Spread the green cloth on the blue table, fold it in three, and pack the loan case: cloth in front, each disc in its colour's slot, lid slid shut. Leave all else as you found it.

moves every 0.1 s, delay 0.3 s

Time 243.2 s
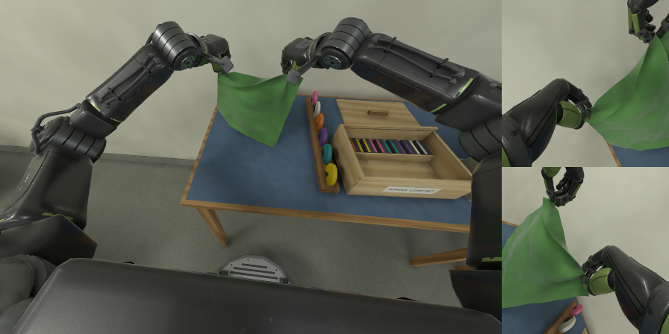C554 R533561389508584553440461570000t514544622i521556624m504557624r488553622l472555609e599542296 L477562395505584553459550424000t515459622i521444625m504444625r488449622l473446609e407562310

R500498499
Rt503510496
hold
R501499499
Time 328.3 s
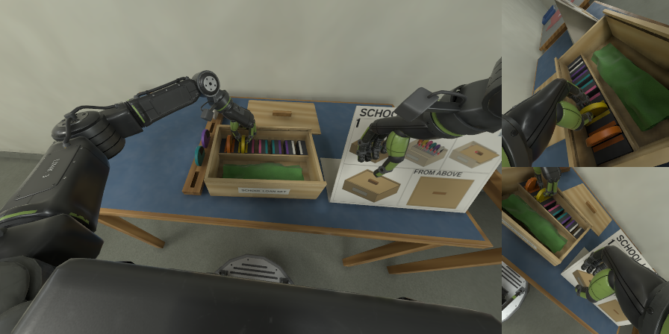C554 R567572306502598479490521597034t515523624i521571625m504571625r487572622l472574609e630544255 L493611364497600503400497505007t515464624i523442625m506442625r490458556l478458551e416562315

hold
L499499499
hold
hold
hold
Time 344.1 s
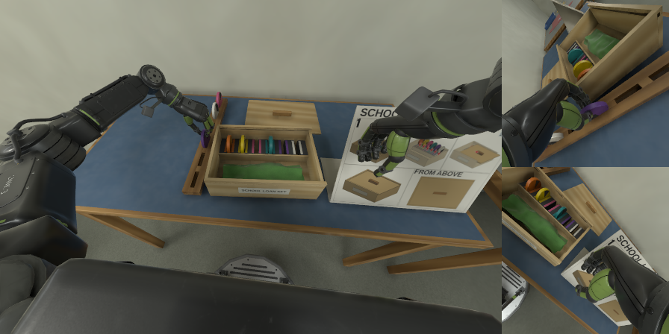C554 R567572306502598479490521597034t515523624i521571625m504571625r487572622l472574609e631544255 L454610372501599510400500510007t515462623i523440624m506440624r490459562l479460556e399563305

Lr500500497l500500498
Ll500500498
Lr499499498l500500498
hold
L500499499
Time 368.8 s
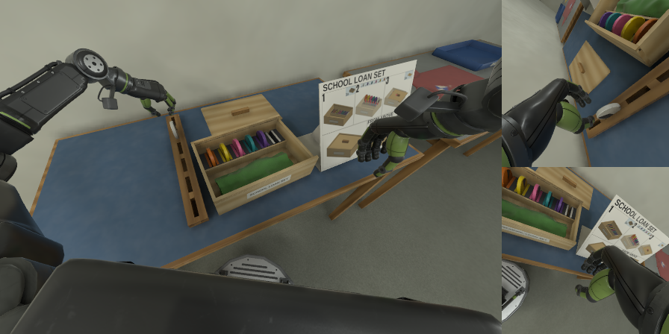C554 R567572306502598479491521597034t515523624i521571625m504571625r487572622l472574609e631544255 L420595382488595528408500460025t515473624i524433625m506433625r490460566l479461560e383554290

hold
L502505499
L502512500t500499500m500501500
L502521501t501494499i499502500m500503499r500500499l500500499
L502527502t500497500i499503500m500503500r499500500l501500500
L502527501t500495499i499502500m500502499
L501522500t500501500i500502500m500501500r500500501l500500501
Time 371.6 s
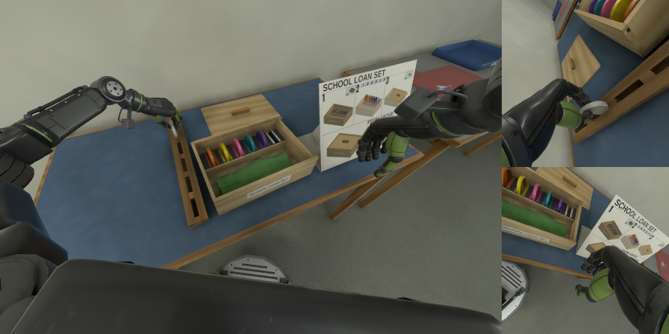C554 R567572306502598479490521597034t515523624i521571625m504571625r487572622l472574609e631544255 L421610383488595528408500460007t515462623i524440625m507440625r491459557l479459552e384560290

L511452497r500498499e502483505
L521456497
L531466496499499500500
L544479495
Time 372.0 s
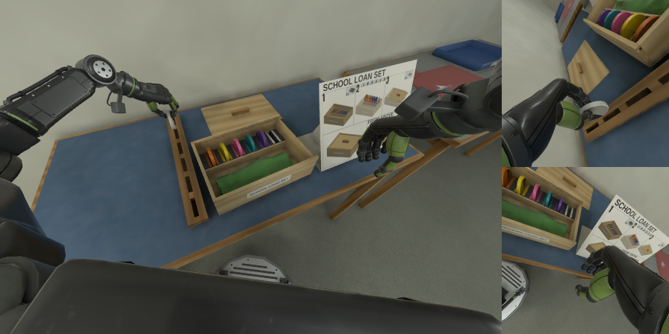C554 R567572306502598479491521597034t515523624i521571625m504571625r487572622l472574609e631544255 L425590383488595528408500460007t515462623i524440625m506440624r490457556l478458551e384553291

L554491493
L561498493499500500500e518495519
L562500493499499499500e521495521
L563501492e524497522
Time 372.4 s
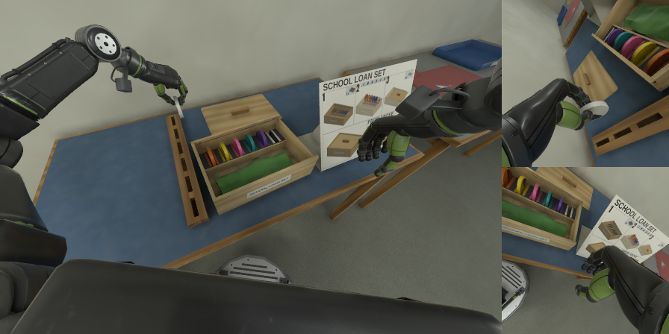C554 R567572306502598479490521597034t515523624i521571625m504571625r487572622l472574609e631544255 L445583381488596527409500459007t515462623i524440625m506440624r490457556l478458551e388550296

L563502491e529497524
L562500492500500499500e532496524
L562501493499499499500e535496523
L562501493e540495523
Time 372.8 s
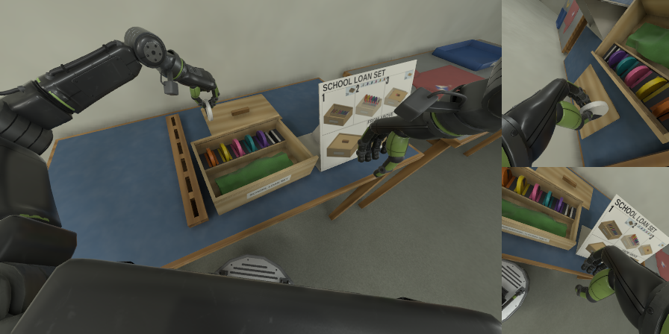C554 R567572306502598479491521597034t515523624i521571625m504571625r487572622l472574609e630544255 L469584378488596526409500458007t515462623i524440625m506440624r490457556l478458551e398548306

L562502493e543496521
L561500493500499499500
L560501492
L554505493
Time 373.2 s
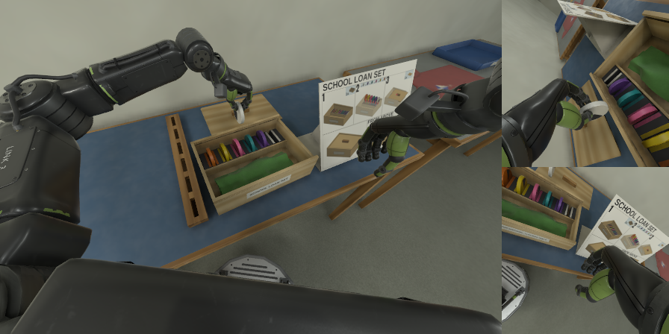C554 R567572306502598479490521597034t515523624i521571625m504571625r487572622l472574609e630544255 L497584376488596525409500458007t515462623i524440625m506440624r490457556l478458551e415546315

L545511494500500499500
L529520496
L515525498500500499500e512511502
L504523499e505509501
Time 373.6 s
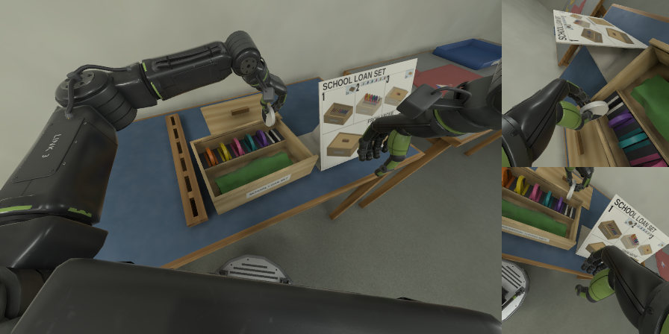C554 R567572306502598479490521597034t515523624i521571625m504571625r487572622l472574609e630544255 L520587373489596524410501457007t515462623i524440625m506440624r490457556l478458551e434546321

L500516499
L499509498500500500500
hold
hold
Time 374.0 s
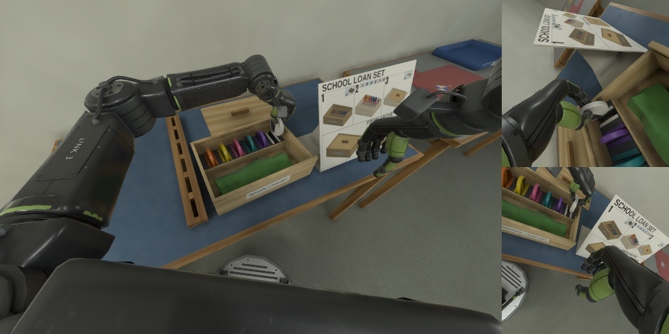C554 R567572306502598479490521597034t515523624i521571625m504571625r487572622l472574609e630544255 L525599372489596524410501457007t515462623i524440625m506440624r490457556l478458551e437551321

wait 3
L498499500
L497499500
hold
hold
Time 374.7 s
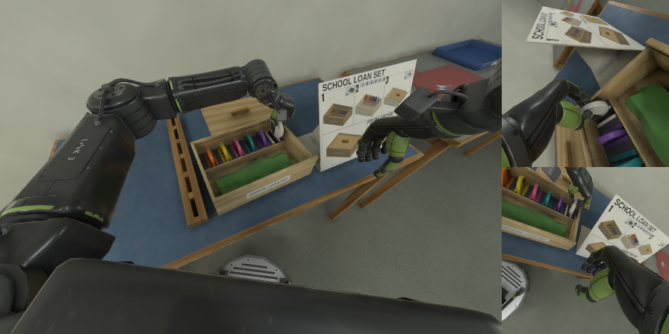C554 R567572306502598479490521597034t515523624i521571625m504571625r487572622l472574609e630544255 L525598372489596524410501457007t515462623i524440625m506440624r490457556l478458551e437551321

hold
L497501500501500500500
L496505501502500499500
L495511502502500499500
L494516503502501499500
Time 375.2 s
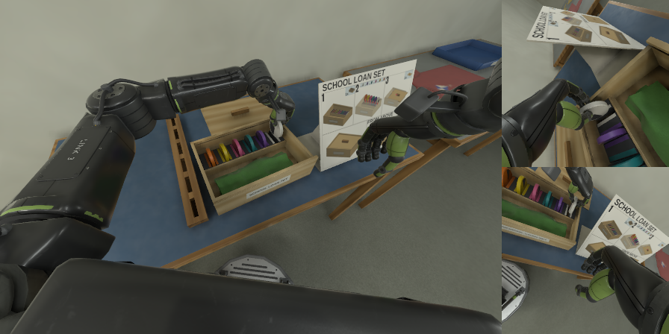C554 R567572306502598479490521597034t515523624i521571625m504571625r487572622l472574609e630544255 L524599373489596524410501457007t515462623i524440625m506440624r490457556l478458551e437552321

L495520503
L497521503501500499500
L498517502
L498511500
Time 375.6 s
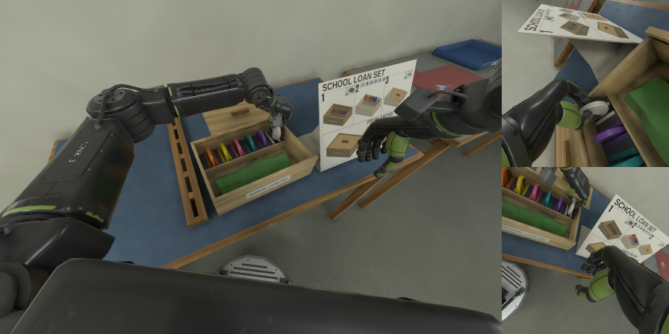C554 R567572306502598479490521597034t515523624i521571625m504571625r487572622l472574609e630544255 L522605374491596527409503458007t515462623i524440625m506440624r490457556l478458551e435556321

L499505499
L499501499
hold
hold
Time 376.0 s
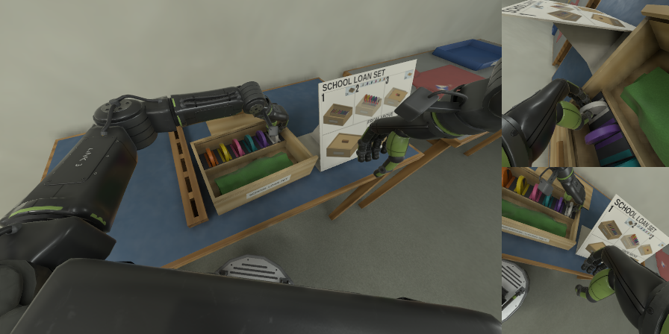C554 R567572306502598479490521597034t515523624i521571625m504571625r487572622l472574609e630544255 L522611375491596528410504458007t515462623i524440625m506440624r490457556l478458551e435560321

Rt500499501i500502501
Rt500491501i501510502m500505501r500495498l501498500
Rt500480501i502522501m500517502r501478485l503485496
Rt500473500i502526500m501525502r502468464l507468480
Rt500478498i502523497m502527499r503475455l506468461
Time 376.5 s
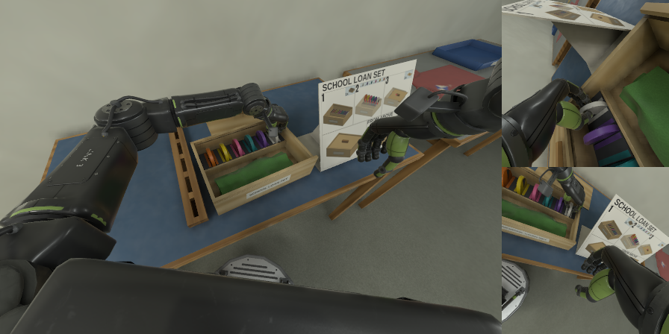C554 R567572306502598479490521597043t515518625i521578627m504574626r487568620l473573609e630544255 L522612375491596528410504458007t515462623i524440625m506440624r490457556l478458551e435560321

Rt500484497m502519498r502490465l504483460
Ri501505498l501497475
Rl500500491
Rr500501496l500500495
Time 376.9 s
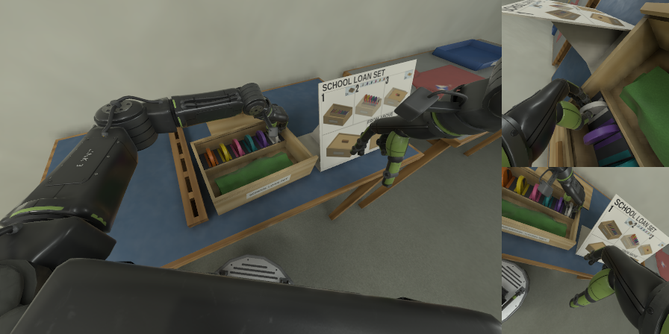C554 R567572306502598479490521597096t515491624i523601626m506604626r490538572l479538568e630544255 L522612375491596528410504458007t515462623i524440625m506440624r490457556l478458551e435560321

Rl500500496
Rt500504501i500498499m500495500r499501497 Lt501492498i499504499m500504499
L498499499t501500500i500501500m500501500
Rt500508501m500489500 Lt500502500i500498500m500498500
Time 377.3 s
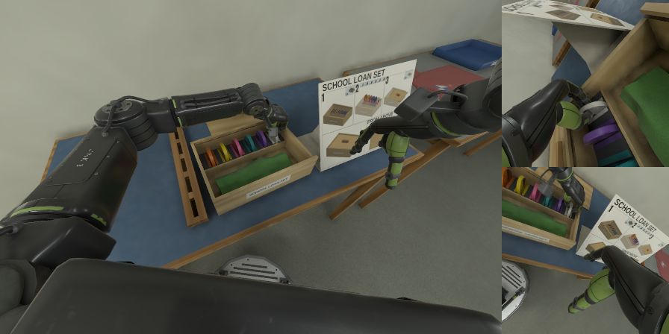C554 R567572306502598479490521597096t515488623i524601626m506606625r491540567l479539560e630544255 L522612375491596528410504458007t515462623i524440625m506440624r490457556l478458551e435560321

Rt500507500i500496500m500495500 Lt500502500i500498500m500498500
Rm500495500
Rt500502500 Li500499500m500499500
Rt500508501i500494500m500494500r500501498l500500498 Li500500499
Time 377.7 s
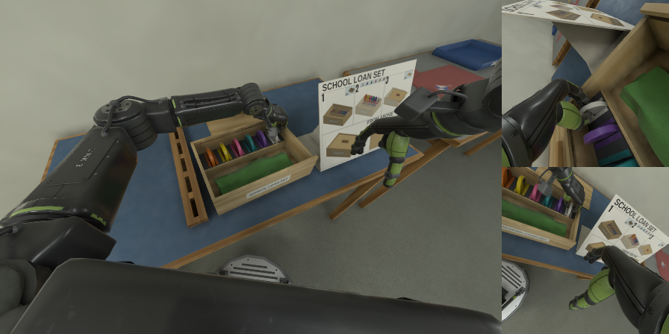C554 R567572306502598479490521597086t515496624i524598625m506597625r490540566l479539560e630544255 L522612375491596528410504458011t516465624i524438625m506438625r490457556l478458551e435560321

Rt500501500i500499500m500499500r500501500l500500499
Rt500503500m500499500 L499498499m500499500
Rt500499500i500501500r500500501l500500501 Li500500501
Rt500502500i500499500m500499500 L499496499
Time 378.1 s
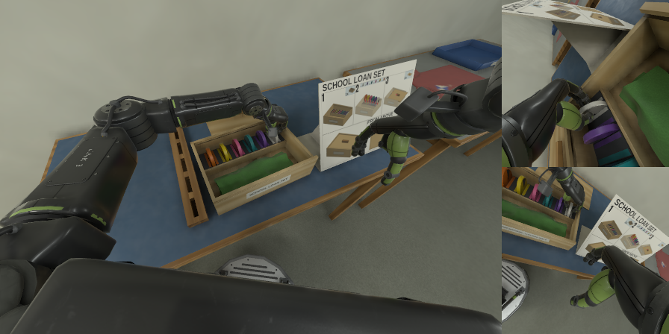C554 R567572306502598479490521597077t515501625i524593625m506593625r490540565l479539559e630544255 L522612375491596528410504458012t516465624i523438624m506438625r490457556l478458551e435560321

Rt500508500i500495500m500495500r500500499l500500499 L499491499
R497500500t500504500r501500500l501500500 L498482499500498500500t500502500r500501502l500501502
R494502502501499500500t500504500i500495500m500495500r501500500 L497472498499494499500t500503500i500499500r500503503l500501504e498482501
R489504504502497500500t500504500i500495500m500495500r500500501 L494466498499488498500r500502506l500501503e498480501
R484506507503495501500i500495500m500495500 L489467498498481497500t500503501r500501504l500500503e495482501
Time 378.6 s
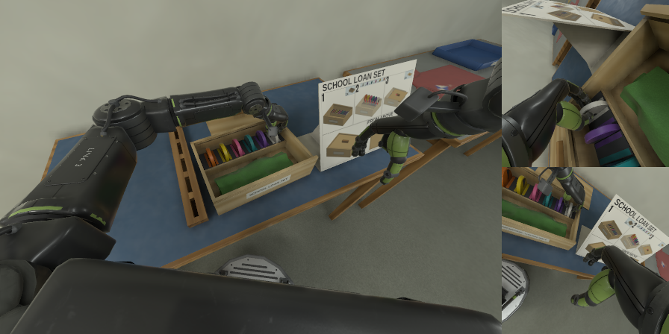C554 R566573306502598479490521597068t515506625i524590625m506589625r490540566l478539559e630544255 L522608375491596527410504456013t516465624i523438625m506437625r490457556l478459552e434558321

R481508509503494501500t500504500i500495500m500495500 L483474497498477496500m500500501
R479509510503494501500t500504500i500495500m500495500 L478483496498474496500r500500502
R478508511504494501500t500504500i500495500m500495500 L475488495497472495500r500500502l500500502
R477508512504494501500t500504500i500495500m500495500 L473491496497472495500r500500502
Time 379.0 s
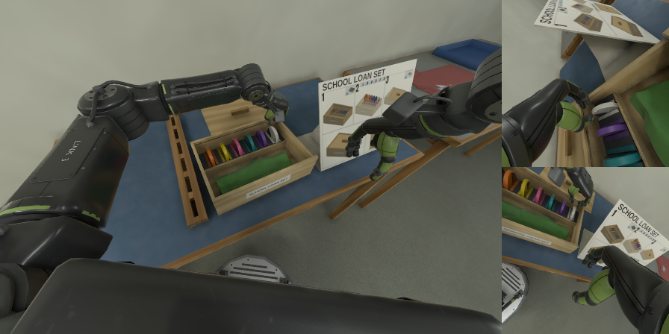C554 R561575310503598483484518597059t515510625i523584625m506584625r490540566l479539559e628545260 L517595374489597523424506435017t515469624i524437625m506437625r490459562l478459556e432550321

R477508511504494502500t500504500i500495500m500495500 L472492495497472495500t500501500i500499500m500498500r500500502
R478508511504494502500t500504500i500495500m500496500 L472492495497472496500r500500502l501500501
R478510511504494501500t500504500i500495500m500496500 L472495495497472496500t500504500i500497500m500496500r500500502l501501502
R478513511504493501500t500504500m500497500 L469500495497472495500t500503500i500497500e490497497
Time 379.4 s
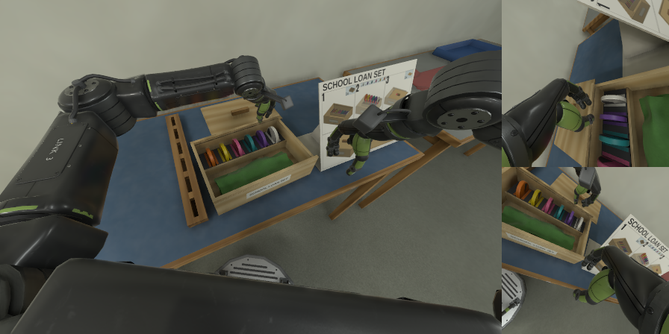C554 R551579315502599488475512596048t515515625i523577625m506577625r490540566l479539559e625547268 L506591372489598514458508410018t515470625i524437625m506437626r490459564l478460558e427548320

R478515511504493501500t500504500i500497500m500496500e491507515 L466505493497472495500t500505500i500495500m500496500e487501496
R478516511504494502500t500501500i500499500m500499500 L465508493497472496500
R478517511504494502500t500506499i500496499m500497499r500500499 L466509493497473496500t500503500i500497500m500497500
R479518510504494501500t500503500i500498500m500498500 L466510493497474496500
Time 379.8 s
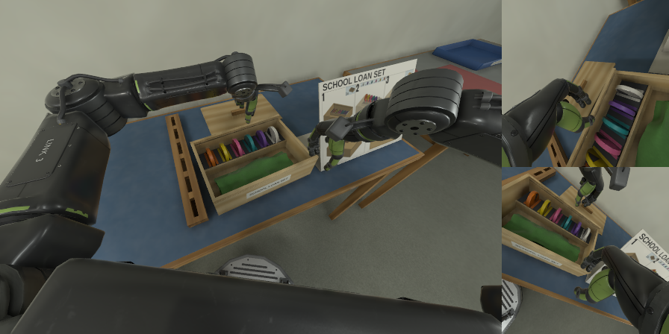C554 R543584320502600493466507594039t515519625i523573625m506573625r490540566l479539559e621550275 L495590370493599507494507400024t515473625i524434625m506433626r490459566l479460560e422548318

R482514508503495501500t500506499i500497500m500497500 L471508494498478496500i500499500
R488510505502497501500t500499500i500501500m500501500 L480506495498484497500
R493505503502498501500t500499500m500501500 L489503496499491499500
Rm500501500
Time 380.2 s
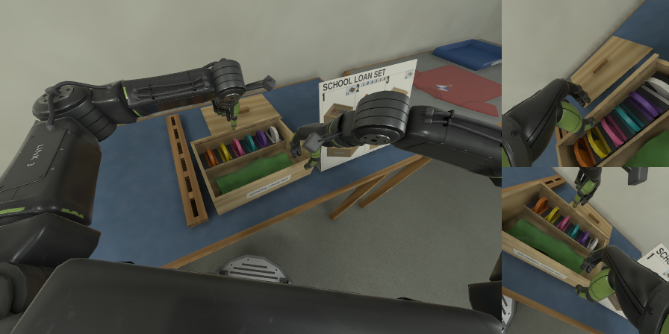C554 R534593326501600498457502590031t515524624i523570625m506570625r490540566l479539559e616555280 L480595367499600501537502407031t515476625i524430625m506430626r490459566l479460560e417552316

hold
hold
hold
hold
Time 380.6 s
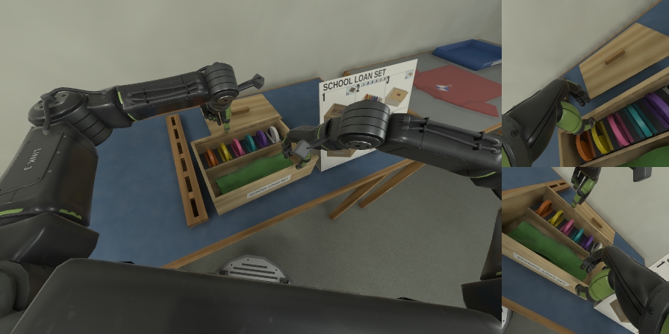C554 R532594327500600500456500590032t515523624i523571625m506571625r490540566l479539559e616556281 L477596366500600500544500410031t515476625i524430625m506430626r490459566l479460560e416552316

L500499499
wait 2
R500504499t500502500m500499500 L500503499t500499500i500501500m500501500
R501509499500501500500t500510498i500496499m500496499r500500499l500500499 L499508499t500498500
R502516498t500505499i500499500m500498500r499500500l499500500 L499514499499500499500t501493499i500503500m500504499r500500499l500500499e498504499
R502520498500501500500t501516496i499493499m500493498r500500498l500500498 L499518499t500497500i500504500m500504500r500501500l500501500
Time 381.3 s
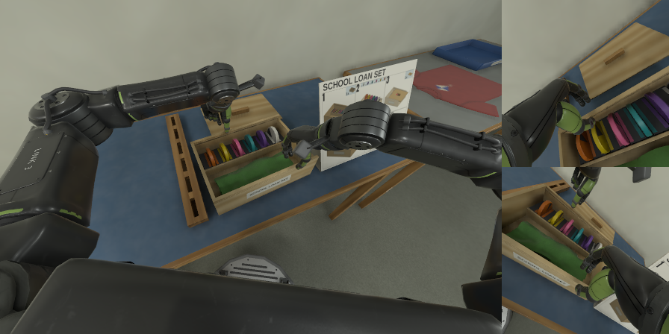C554 R532596327500600500456500590031t515524624i523571625m506570625r490540566l479539559e616556281 L477597366500600500544500410031t515476625i524430625m506430626r490459566l479460560e416553316

R501521499t500498501i500498501m500498501r500500501l500500501 L499520499t500491498i500504499m500505499r500500499l500500499
R500520499t500497501i500501500m500500501 L499520499t499501500i500501500m499500500r500500501l501500500
R500515499t500507498i500496499m500495499r500500499l501500500 L499515499m499500500
R500509499t502522493i499489497m500489496r500500497l501500497 L499510499m500499501
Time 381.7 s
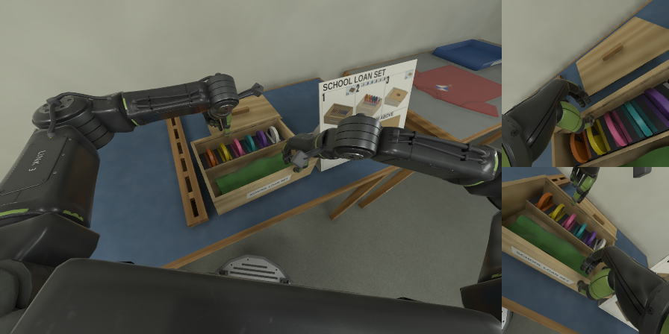C554 R533603327500600500457500590015t516535622i523565624m506565624r490540565l478539558e616561280 L477605366500600499544499410021t515471624i524434625m506434625r490460566l478461559e415556315

R500504499t499496502i501499501m500501501r500500501l500500501
Rt499489503i501504502r500500502l500500502 Li500501500
Rt499487503i501506502m500507502l500500502
Rt500502501i500496501m500496501 Lt500495500i500505500m500506499
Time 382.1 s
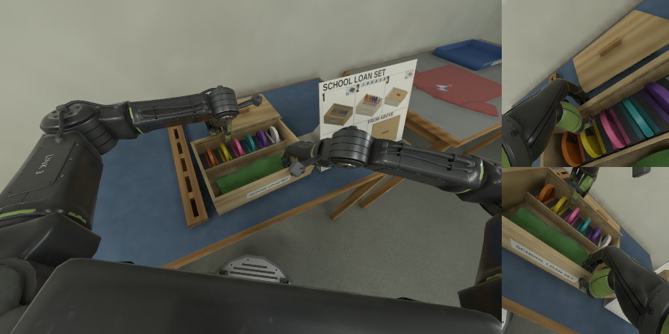C554 R533608327500600500457500590007t516538622i523560624m506560623r490540564l479539558e616563279 L477610366500600500544499410024t515472624i524434625m506434626r490460566l479461559e415559315

R499499499i500495500m500495500 L500499499i500505500
Rt500508500i500493500m500494500 Li500505500m500506500
Rt500507499i500493499m500494499 Lt500496500i500505500m500505500
Rt500506500i500494500m500494500 Lt500496500i500505500m500505500
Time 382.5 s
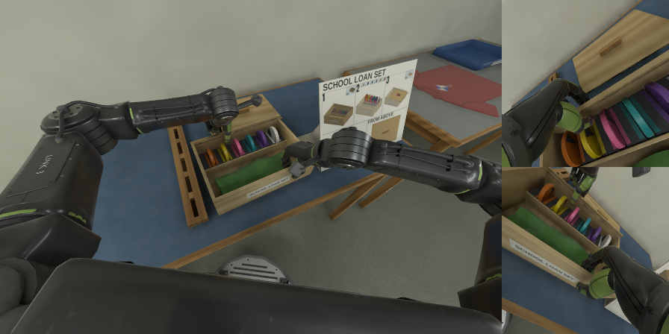C554 R533609327500600500457500590013t515533625i524561626m506561626r490540566l479539560e616564279 L477610366500600499544499410015t515468624i524438625m506439625r490460566l479461559e415558315

Rt500503500i500498500m500494500 Lt500496500i500506500m500501500
Rt502515495i498492497m500494497r500500499l500500499 Lt500496500i500501499
Rt504530485i496485493m499487492r500500497l501500497 Lt500499500i500502499m500502499
Rt506540476i495479490m498482488 Lt502485495i498509497m499510496r500500498l500500499
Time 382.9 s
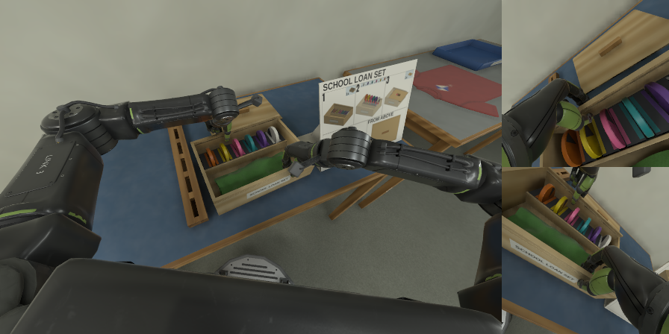C554 R533608327500600500457500590007t515535625i524557626m506557627r490540566l479539560e616564279 L477610366500600500544499410008t515465624i524442626m506442626r490460566l479461559e415558315

Rt506539478r500500497l501501497 Lt504471486i496517493m499517491r500500497l500500497
Rt506539478i495479490m498481489r500500497l501500497 Lt506462479i495522490m499521489
Rr500500497l500500498 Lr500500497
Rt504540477r500500497l500500498 Li496522490m498520489r500500497l501499498
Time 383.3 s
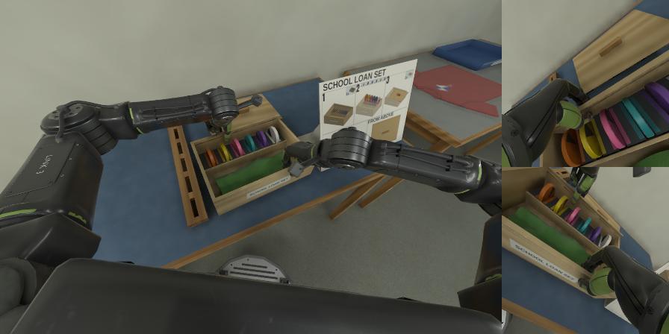C554 R533609327500600500457500590003t517537624i528556625m509556625r490540563l479539556e616564279 L477610366500600499544499410004t515462624i523443625m507443625r490460564l479461557e415558315

Lt505463479i494521490l501499498
Rr500501497l500501498 Lr500500497l500499498
hold
Lr500500497l500500498
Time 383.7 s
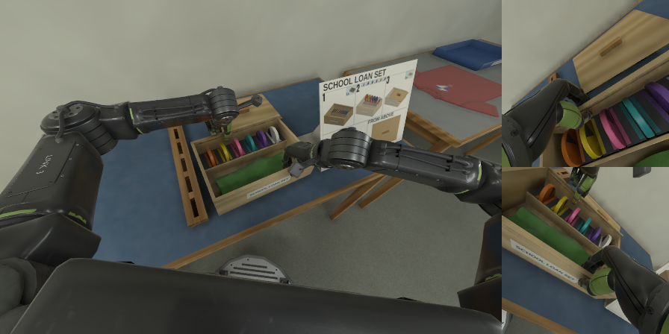C554 R533609327500600500457500590004t514538624i523556626m504557625r490540560l479539554e616564279 L477610366500600500544500410003t515462624i523444626m506443625r490460561l479460555e415558315

Rt507539478i496478490m501481489r500501498l500501499
R501497499 L500497499r500499498l500499498
R501495499 L500496499
R500493499r499501499l500501499 L500494499
R500490499 L500489499r499499499l500499499
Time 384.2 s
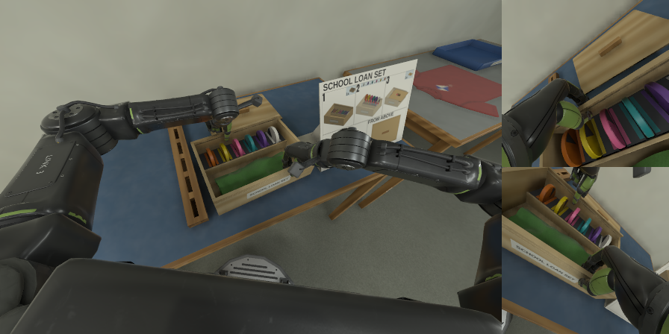C554 R533609327500600500457500590004t514538624i523556626m505557625r490541557l478541552e616564279 L477610366500600500544500410003t515462624i523444626m506443625r490460558l479460553e415558315

R500486498 L500484499
R500481499 L500479499
R499476499e499486504 L499473499r500498499
R499475499500500499500e498486505 L499471499
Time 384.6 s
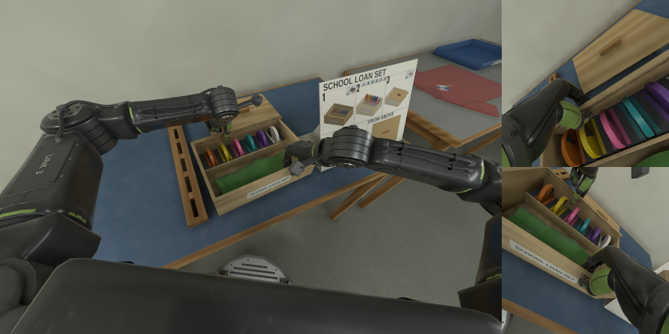C554 R533607326500600500457500590004t515538624i523556626m506557625r490542556l478542551e616562279 L477608365500600499544499410004t515462624i523444626m506443625r490459557l478458551e415557315

R499476499e497487505 L500473499
R500480499e498491503 L500477499
R500484499e499493502 L500483499
R500490498e500495501 L500488499
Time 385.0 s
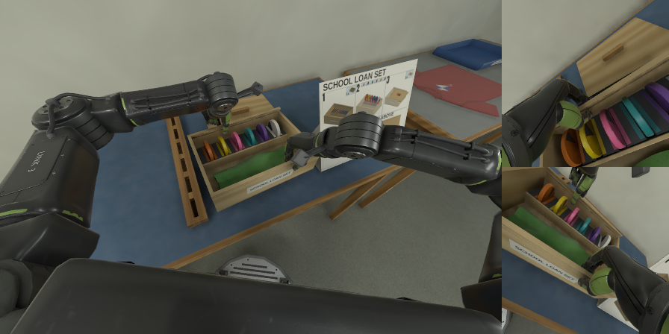C554 R533598326500600500457500590004t515538624i523556626m506557625r490542556l478542551e616557280 L477599366500600499544499410004t515462624i523444626m506443625r490457556l478458551e415553315

R500495498e500498501
Re499499501 Le500498501
hold
hold
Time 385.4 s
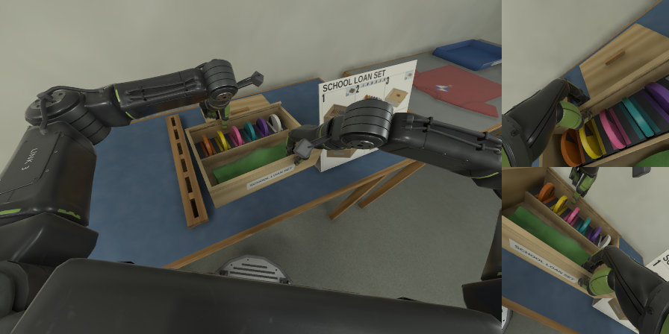C554 R533593326500600500457500590004t515538624i523556626m506557625r490542556l478542551e616555281 L477594366500600499544499410004t515462624i523444626m506443625r490457556l478458551e415552315

B498502500
B494509500
B487519500
B480529500
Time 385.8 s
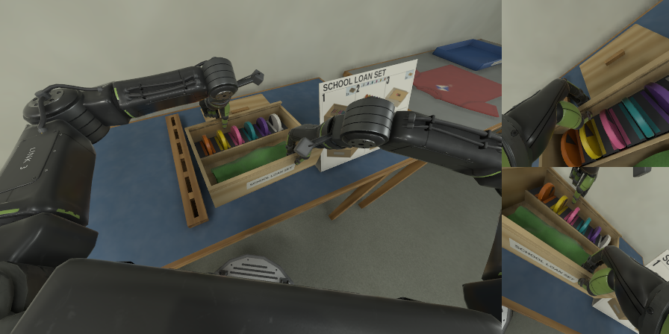C554 R533593326500600500457500590004t515538624i523556626m506557625r490542556l478542551e616555280 L477594366500600499544499410004t515462624i523444626m506443625r490457556l478458551e415551315

B474537500
B470544500
B467549500
B464552500
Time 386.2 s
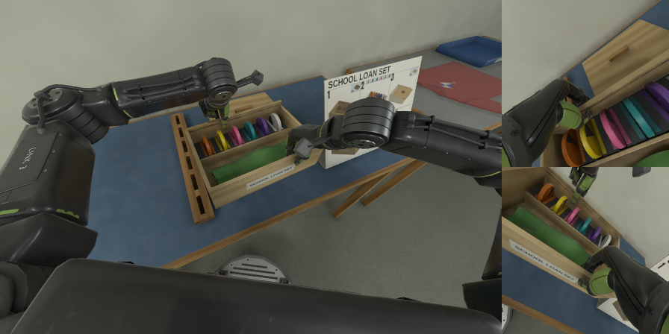C554 R532593326500600500457500590004t515538624i523556626m506557625r490542556l478542551e614555280 L476594365500600499544499410004t515462624i523444626m506443625r490457556l478458551e413551314

B463553500
Lt504463479 B464553501
R500497499 B465551501
B468546500
